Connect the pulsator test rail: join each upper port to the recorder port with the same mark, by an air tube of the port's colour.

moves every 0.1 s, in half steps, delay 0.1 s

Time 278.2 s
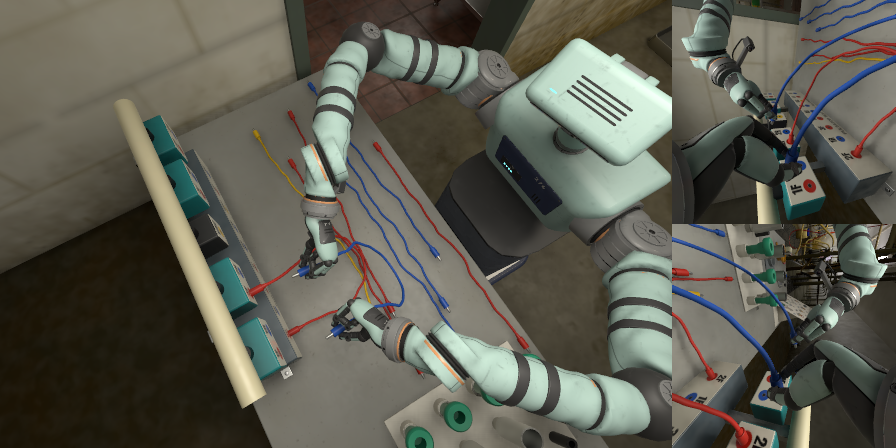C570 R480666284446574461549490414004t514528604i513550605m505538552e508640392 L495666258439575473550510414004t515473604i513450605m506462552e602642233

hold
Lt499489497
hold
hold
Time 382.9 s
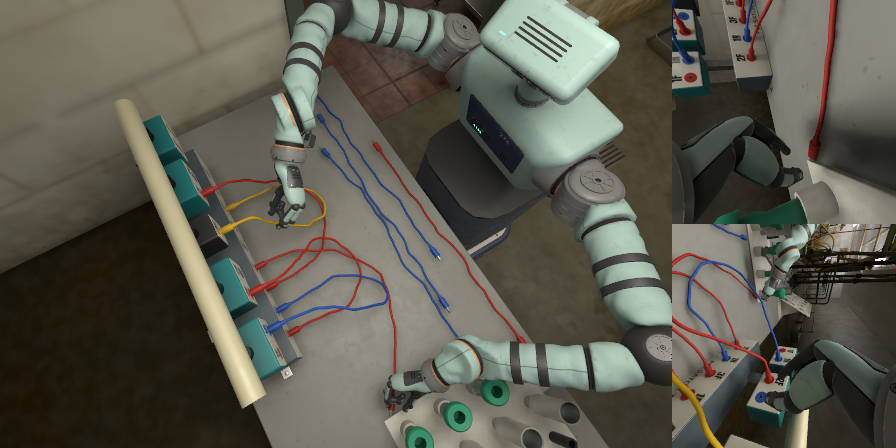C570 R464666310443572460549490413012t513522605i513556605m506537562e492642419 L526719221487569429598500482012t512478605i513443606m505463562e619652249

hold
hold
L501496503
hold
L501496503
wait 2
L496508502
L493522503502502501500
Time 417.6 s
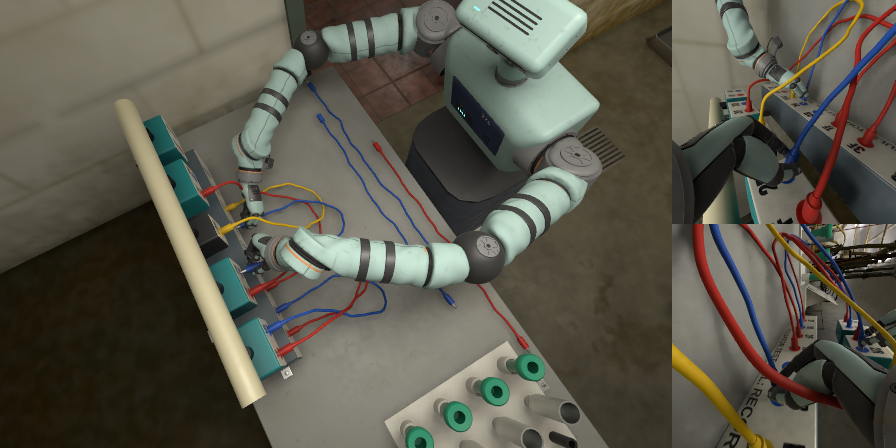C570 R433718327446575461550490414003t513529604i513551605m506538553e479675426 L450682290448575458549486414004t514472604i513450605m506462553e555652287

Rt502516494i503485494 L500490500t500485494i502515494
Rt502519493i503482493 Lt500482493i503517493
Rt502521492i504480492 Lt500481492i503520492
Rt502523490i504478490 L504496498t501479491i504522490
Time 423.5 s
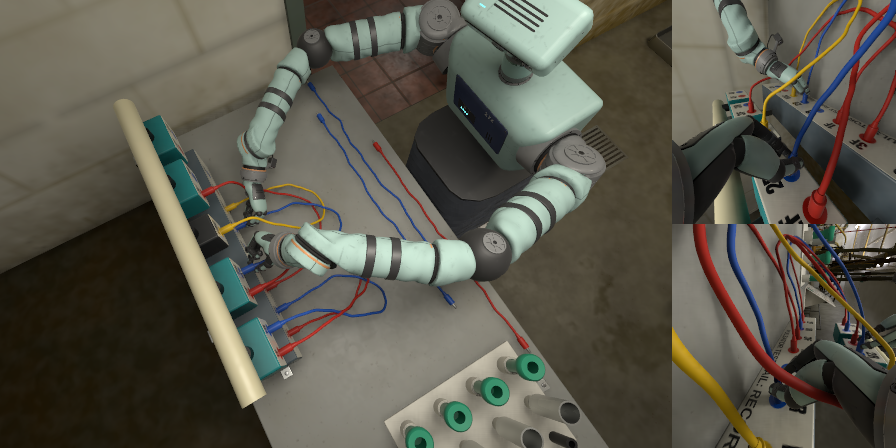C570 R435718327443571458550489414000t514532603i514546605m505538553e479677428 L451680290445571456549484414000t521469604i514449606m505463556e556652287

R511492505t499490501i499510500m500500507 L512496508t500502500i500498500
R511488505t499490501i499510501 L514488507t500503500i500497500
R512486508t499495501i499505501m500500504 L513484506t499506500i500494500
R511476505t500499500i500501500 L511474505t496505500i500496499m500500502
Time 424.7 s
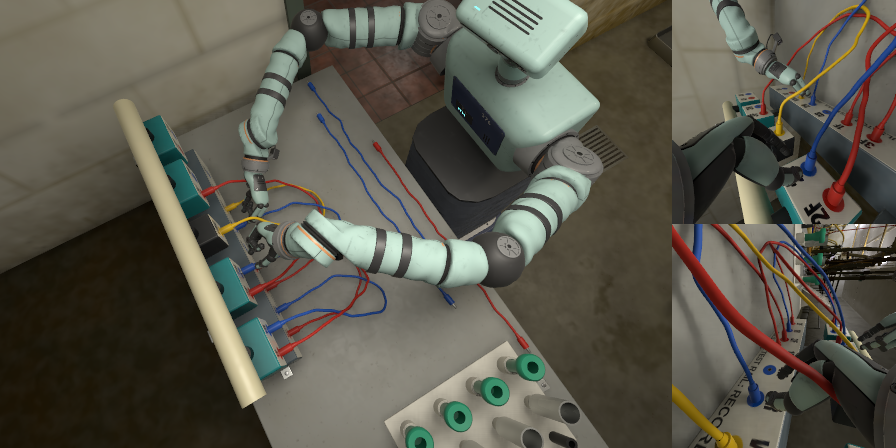C570 R437709329443571459549489414012t513523604i513557605m505536562e478666432 L454672292445571456549484414011t513477604i513443605m505463561e560646285

L503508502m500500501
L502522501t500494499i501506499m500501500
L500528500t500499500i500501500m500500501
L500526500502500501500t501492498i501508498m500500499
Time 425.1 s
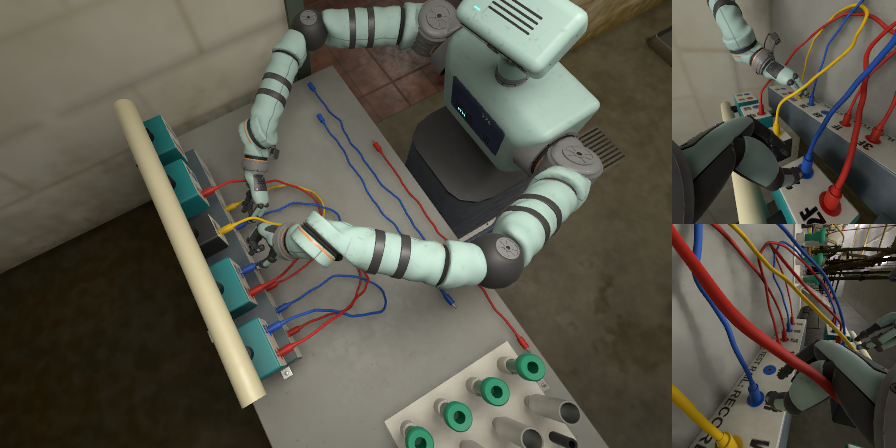C570 R437709329443571459549489414012t513523604i513557605m505536562e478666432 L454675292445571455549484414008t513475604i513446605m505464562e559648284

L502526501t500502501i500498501m500500501e496514499
L503524499t500500501i500501501e494512501
L504512501t500499501i500501501m500500501
Lt500496500i500504500
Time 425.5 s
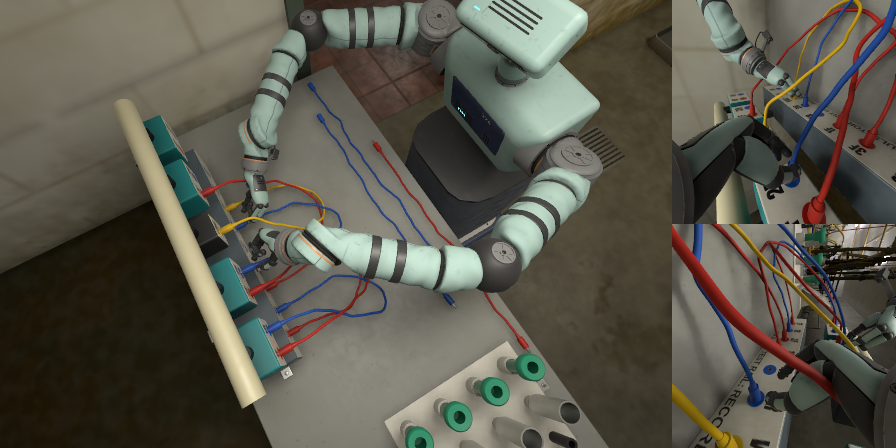C570 R437709329443571459549489414012t513523604i513557605m505536562e478666432 L453681292445571456549485414007t513475604i513447605m505464562e560649283

Lt500496499i500505499m500500499
L502496501t501489497i502512496m500500498
L500496500t500499499i500503499m500500499
L498496499t500491497i501509497m500500499
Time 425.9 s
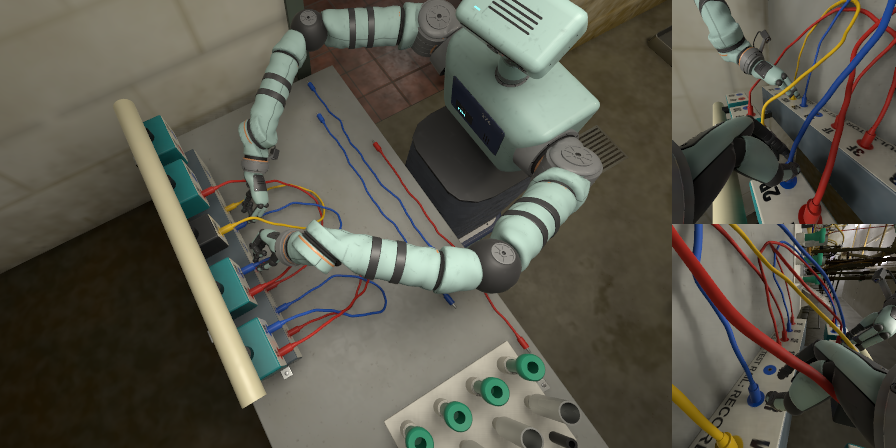C570 R437709329443571459549489414012t513523604i513557605m505536562e478666432 L453681292445571456549485414000t513470604i514453605m505464562e560650283

L497496498t501483493i502516492m500500497
L496494495t502479491i504520490
L494496494
L494496494i498517491m500500497
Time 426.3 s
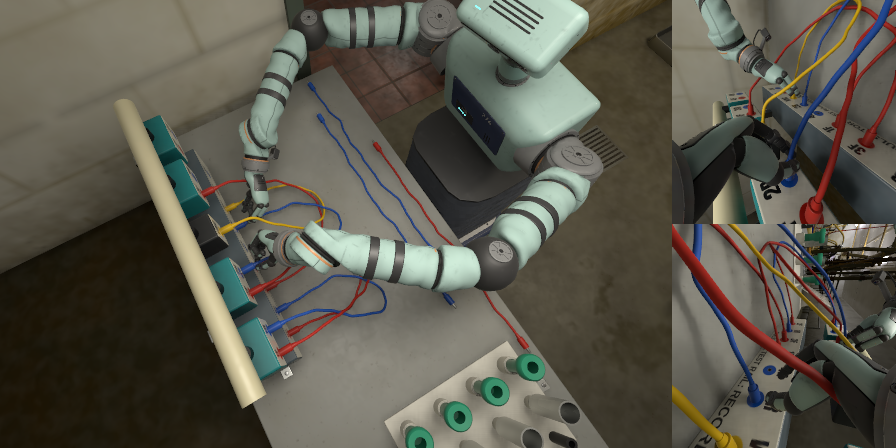C570 R438709329443571459549489414012t513523604i513557605m505536562e478666432 L452681291445571456549485414000t515466602i518456603m505464559e558651284

L492492495
L491490492m500500497
L488492490t499484493m500500497
L487492487
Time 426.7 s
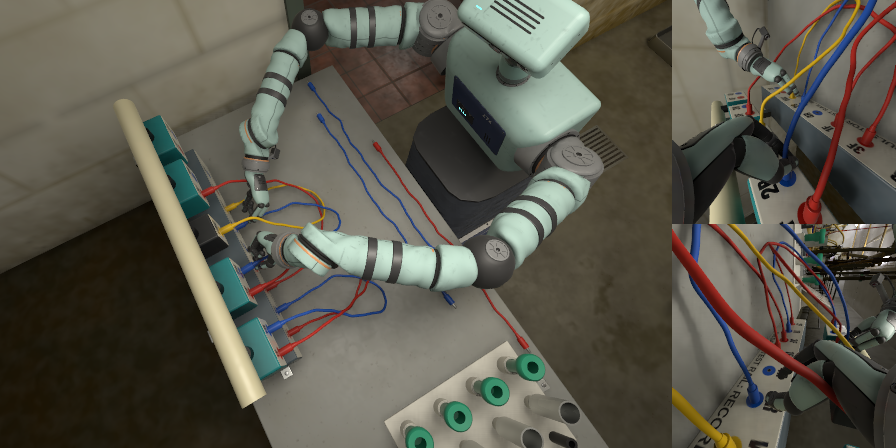C570 R438709329443571459549489414012t513523604i513557605m505536562e478666432 L452682291445571456549485414000t516465602i515460602m506463556e557652285

Lm500500498
L487492487m500499498
Li502513494
Lt499481491
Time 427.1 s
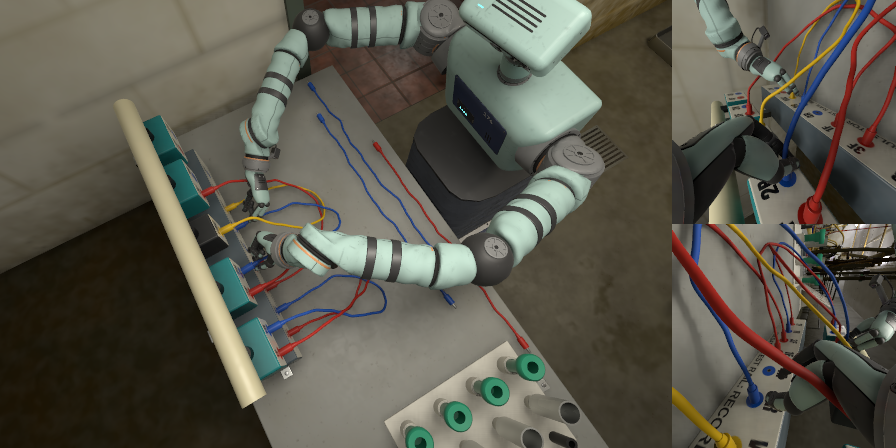C570 R438709329443571459549489414012t513523604i513557605m505536562e478667432 L452682291445572456549485414000t516467603i515461601m506463554e557652286

hold
L484492485
L481494485i502513493
L479496484
L481498485
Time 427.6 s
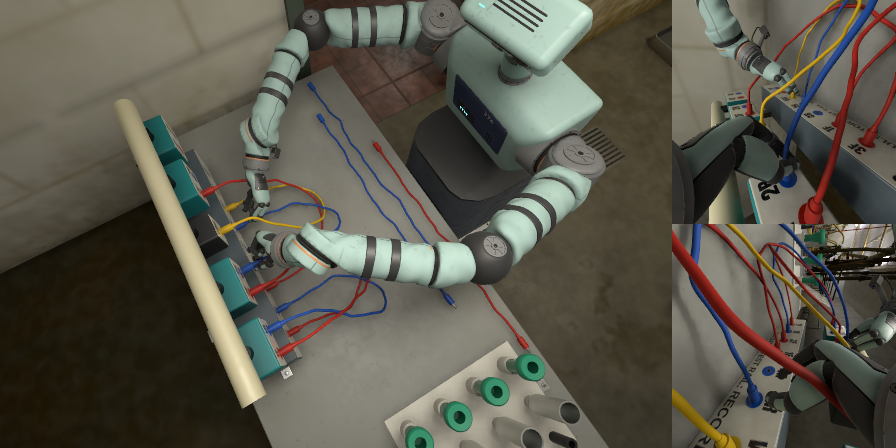C570 R438709329443571459549489414012t513523604i513557605m505536562e478667432 L451682291445572456549485414000t517468603i516462601m506462553e556653287

R497502498501500498500 L482498484i502511495
hold
Lt499479491
Li503516491
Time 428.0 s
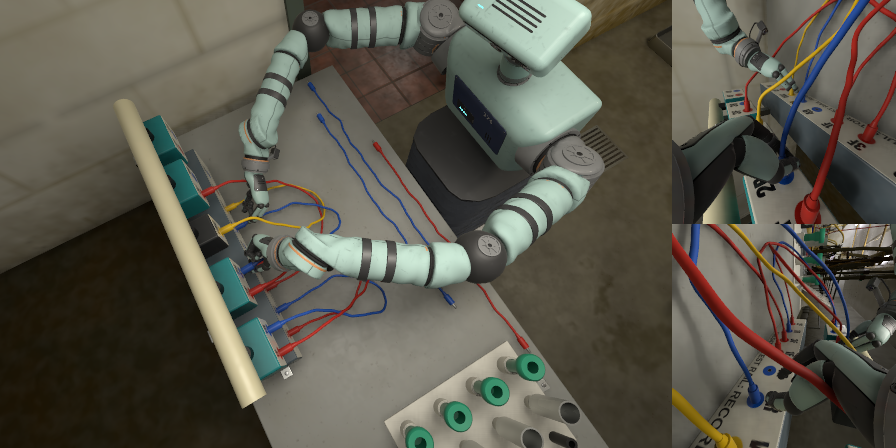C570 R437710329444572459549489413012t513523604i513557605m505536562e478667432 L448683289445571456549485414000t517466603i515459603m506462553e555654288

hold
R508492505 L507486507
L502484504t499481491
L502484504
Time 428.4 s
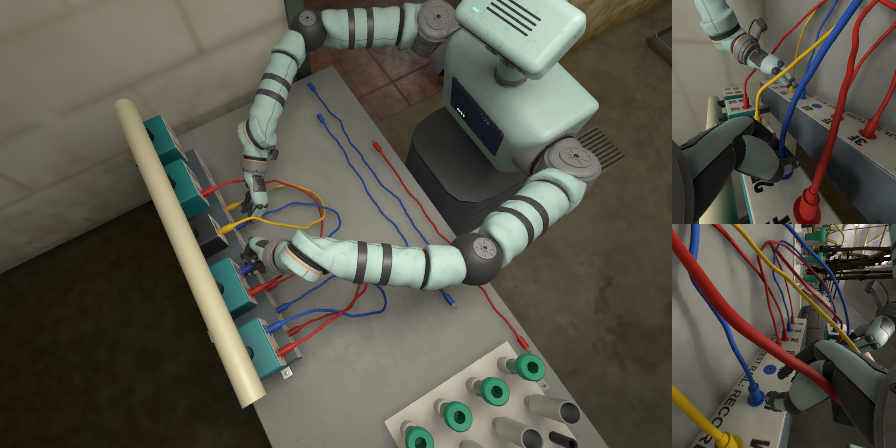C570 R437709329443572459549490414012t513523604i513557605m505536562e478666432 L448683288445571456549485414000t517466603i515459603m506462553e555653287

L503486507
L512484510t498490496i501509496
L528480519t499500500i499500500
L535478523t500501500i500499500
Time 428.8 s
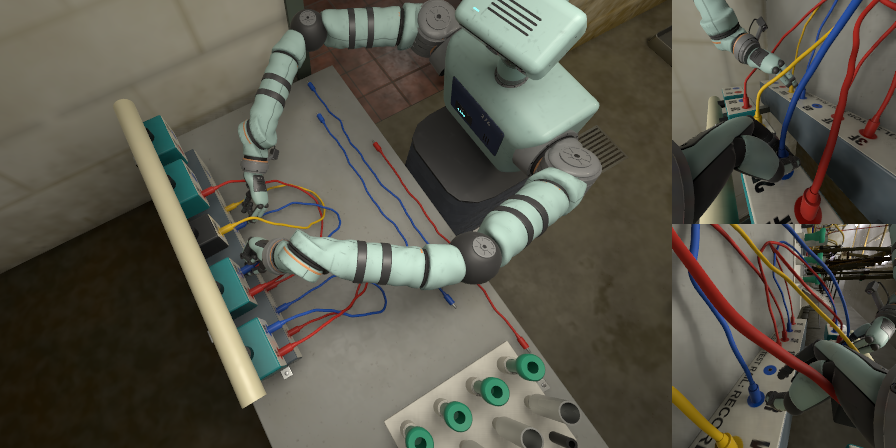C570 R437710329443572459549490414012t513523604i513557605m505536562e478666432 L448683288445571456549485414000t518466603i515458604m506462553e555653287

L530480517t501501500
L518484509t500501499i501501499
L509490504t499502500i500501499
L506486502t497507500i499494499m500501504
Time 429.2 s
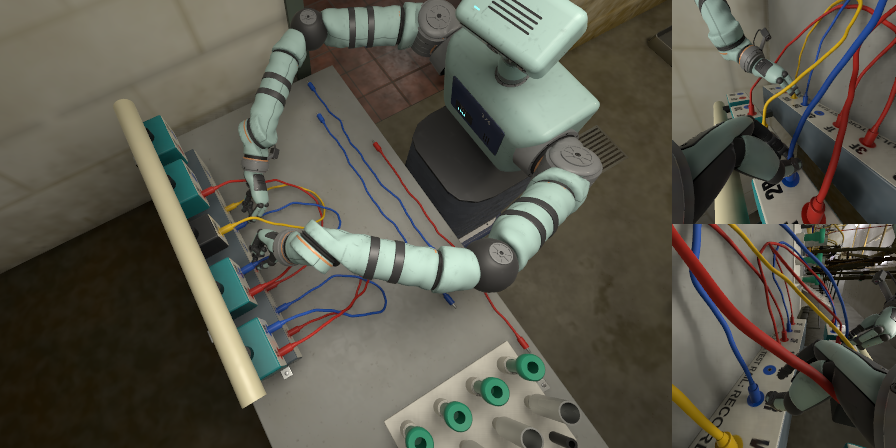C570 R438709329443571459549489414012t513523604i513557605m505536562e478666433 L453680292445571456549485414000t518470604i514453605m506462553e559650284

L508470503t495508501i499491500
L509460504t495508500i499490500m500501507
L509460504t497503500i499494501e495482511
L507470504i499498501m500499503
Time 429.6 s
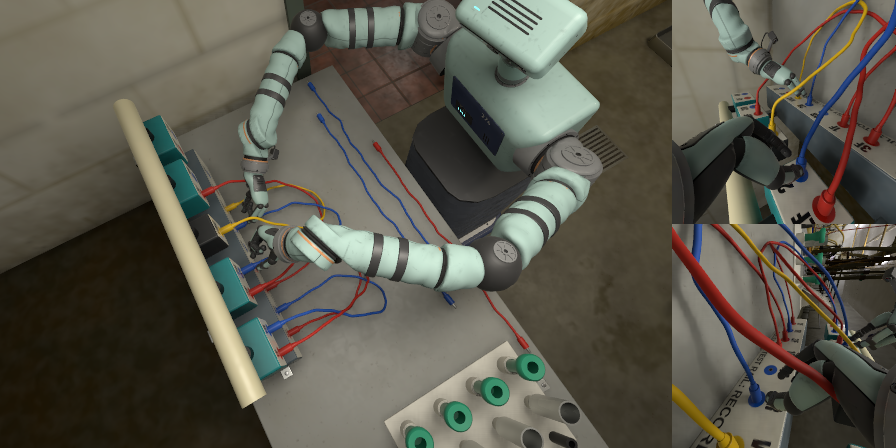C570 R437710329443572459549489414012t513523604i513557605m505536562e478666432 L453675292445571456549485414010t514477604i514446604m506464557e560648284

L503486502m500500502
Lm500500502
hold
Lm500500502
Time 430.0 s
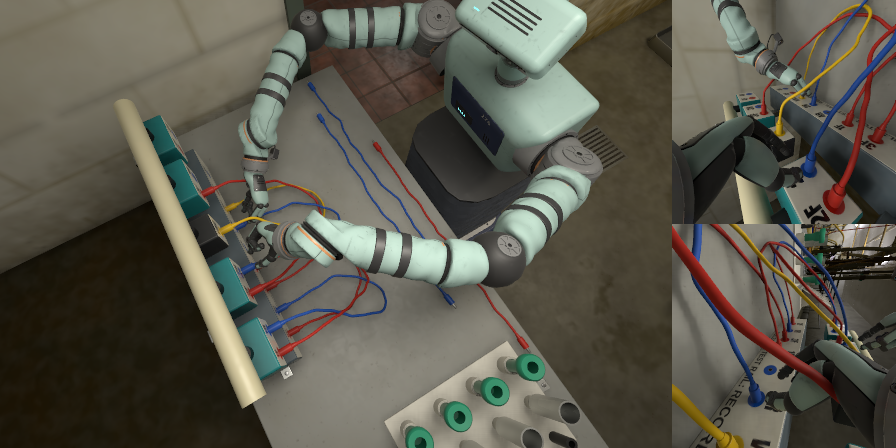C570 R437710329443572459549489414012t513523604i513557605m505536562e478666432 L454672292445571456549485414011t513478604i513443605m506464561e560645285

L504502501t500499500i501503499
L503514499t500491498i501511497m500500499
L501522498t499499500i500503499m499500500
L500524500t500491498i501509498m500500499
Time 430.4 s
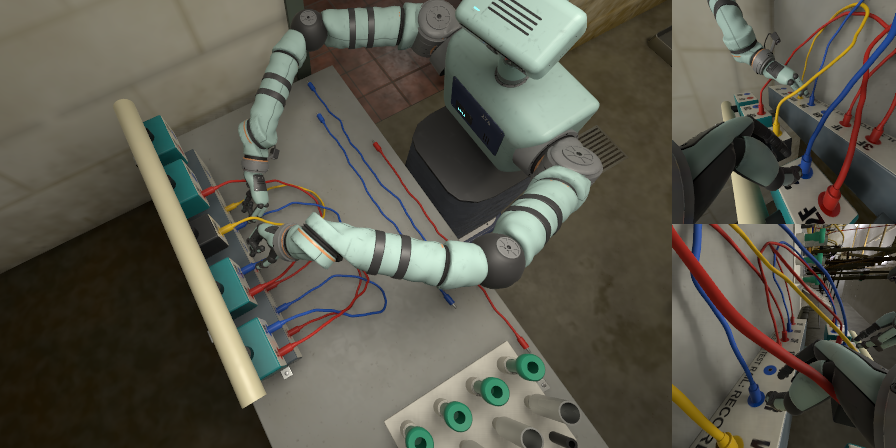C570 R437709329443572459549489414012t513523604i513557605m505536562e478666432 L454675292445571456549485414005t513474603i513449604m506464562e560646284

L502524501t499503501i499495501m500500501
L502524501t500503501
L503516499t500500502i500499502
L504504501i500501501
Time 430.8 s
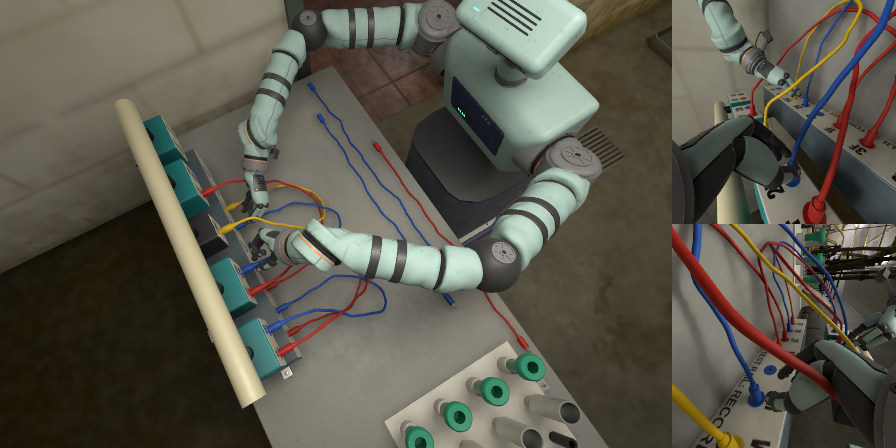C570 R437709329443572459549489414012t513523604i513557605m505536562e478666432 L453681292445571456549485414006t513474604i513447604m506464562e560649283

Lt500496500i500503500
Lt500495499i500504499
L502496501t501488496i502511496m500500498
L498496499t500497499i500502499m499500500
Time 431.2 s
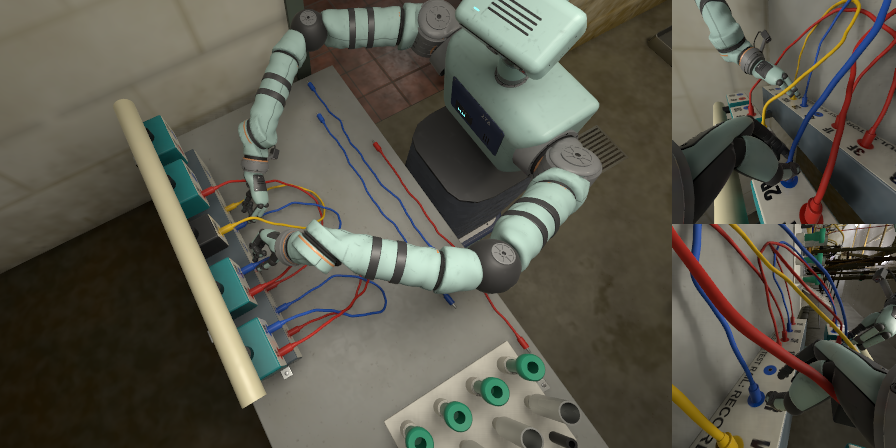C570 R437709329443572459549489414012t513523604i513557605m505536562e478666432 L453681291445571456549485414001t513470604i513451605m506464562e560650283

L497496498t501490496i502508497m500500498
L498494496t501483493i502515494m500500497
L496496495t502478490i504520491
L495496492m500500497
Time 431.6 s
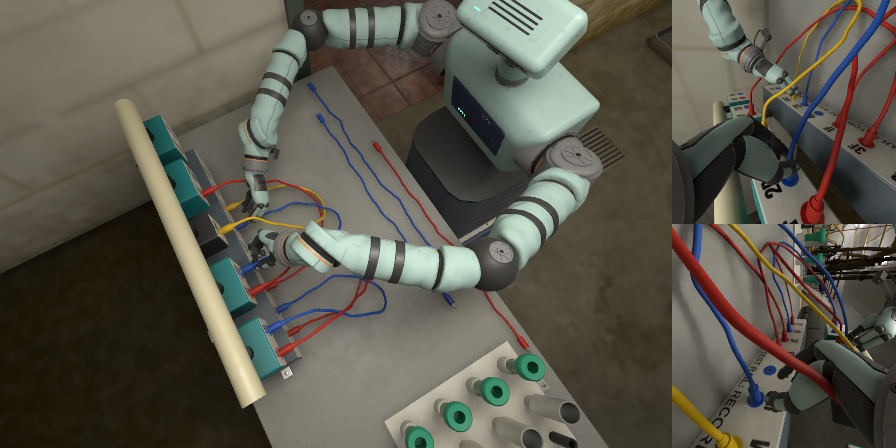C570 R438709329443572459549490414012t513523604i513557605m505536562e478666432 L452681291445571456549485414000t514468603i514453604m505464560e559650284

L492496490i504519491m500500497
L489498488499500502500
L487498487m500500497
L487500484
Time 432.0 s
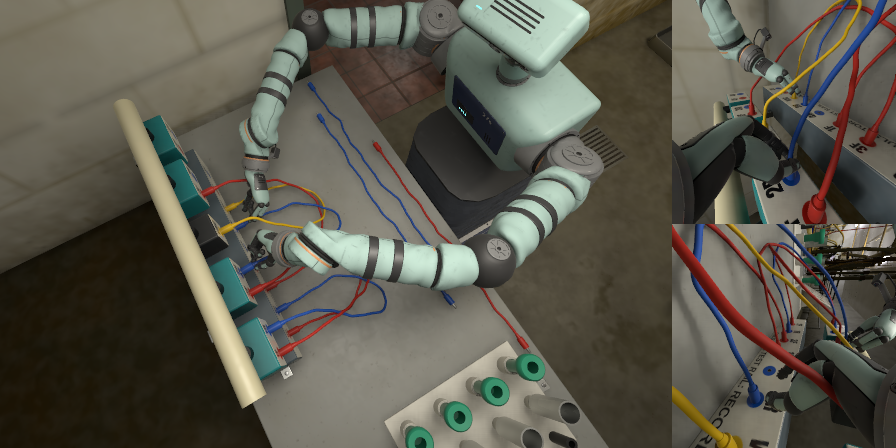C570 R438709329443571459549489414012t513523604i513557605m505536562e478666432 L452680291445571456548485414000t516468603i514453604m505463557e558651285

L488500482
Lm500500498
hold
hold
L488500482
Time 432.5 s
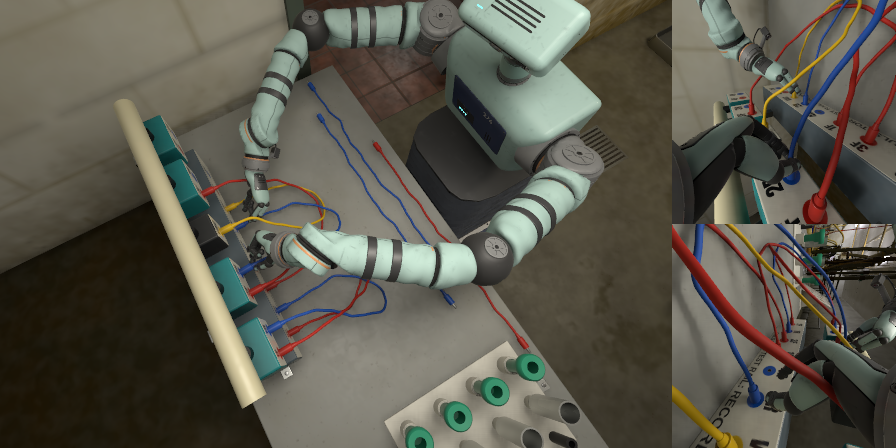C570 R438709329443571459549489414012t513523604i513557605m505536562e478667432 L451680291444571457548485414000t517468603i514453604m505463554e557652286

L487500480m500499499
L486500481
L487500484
L498500492t498486494i502512495m500500502
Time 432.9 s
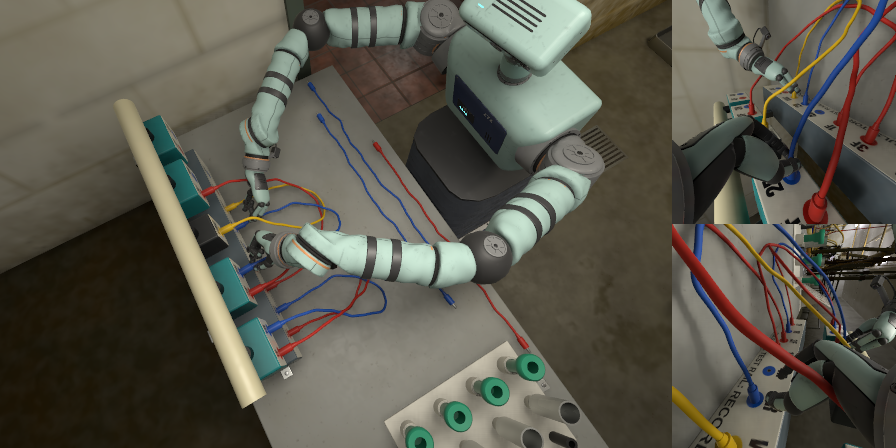C570 R438709329443571459549489414011t513523604i513557605m505536562e478667432 L451680291444571457548485414000t517468603i514454604m506462553e556652286

L509498501t496499499i499500499m500500504
L511498502t496508501i499492501m500502507
L511494505t496510501i498490501m500501507
L511490505t497510501i498490502
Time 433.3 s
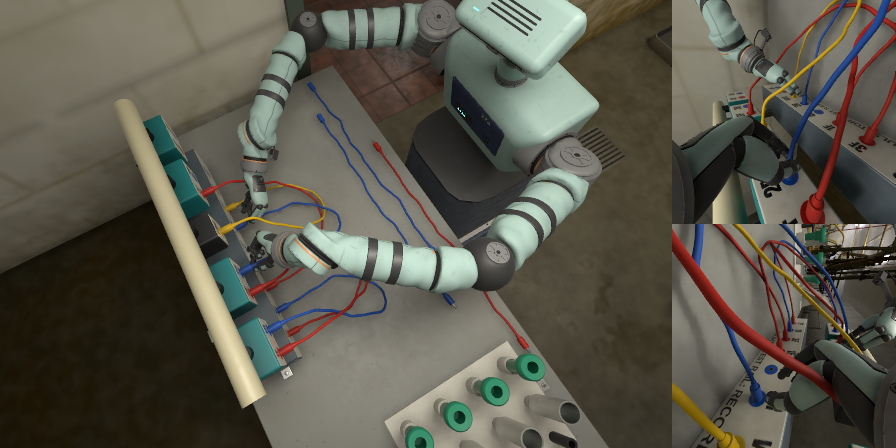C570 R437710328444572459549490414012t513523604i513557605m505536562e478667432 L452681291445571456549485414000t515470603i514451604m506463557e558651284

L511486505t499505501i499496501m500499503
L511476505t500501500
L509464504e497486508
L507462504e492484512
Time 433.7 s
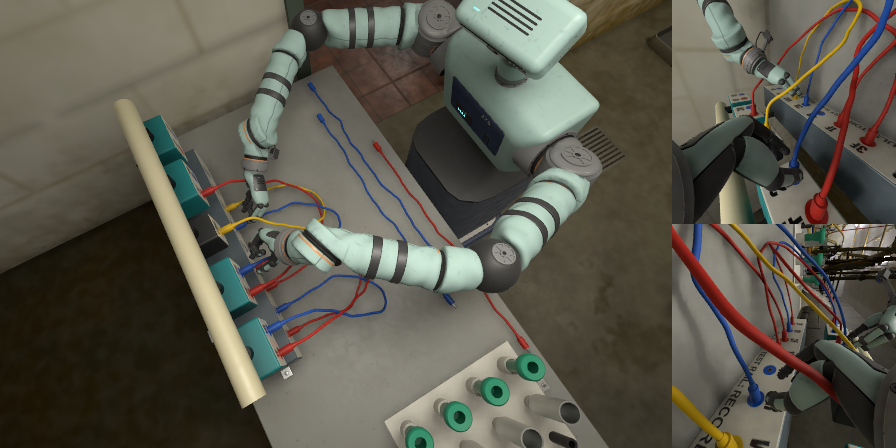C570 R437709329443572459549490414012t513523604i513557605m505536562e478666432 L454677292444571456549485414012t512478605i512443606m506463562e560648283

L505466503e492490512
L506478502e495494508
hold
hold
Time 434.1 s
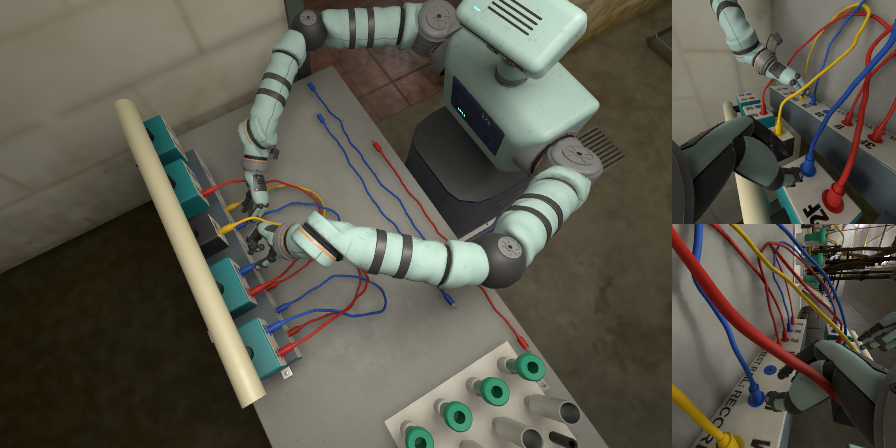C570 R437709329443572459549489414012t513523604i513557605m505536562e478666432 L454672292445571456549485414012t513478604i512443606m506463562e560646284

hold
R507484504 L515492510
R513468509 L531486518
R526446515 L552478527
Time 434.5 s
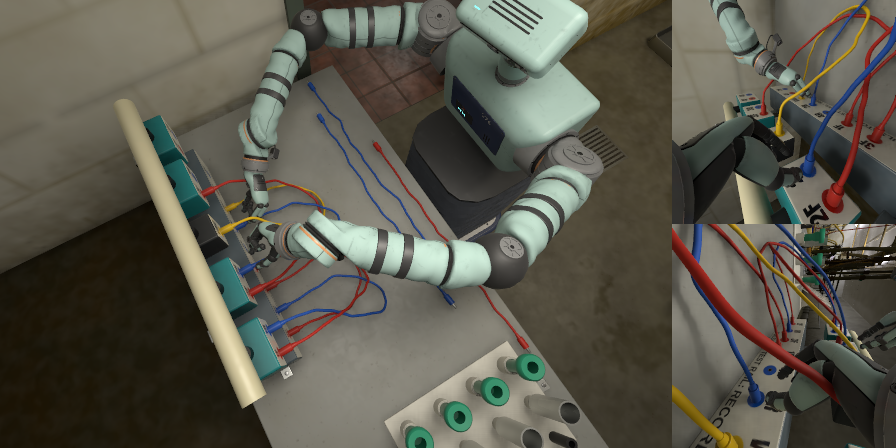C570 R438708329444572459549489414011t513523604i513557605m505536562e478664434 L456671293445571456549485414012t513478604i512443606m506463562e563644282

R533426519 L565474536
R532416521 L562476533
R530410517e510452518 L546482525
R526402515e513446513 L525490514
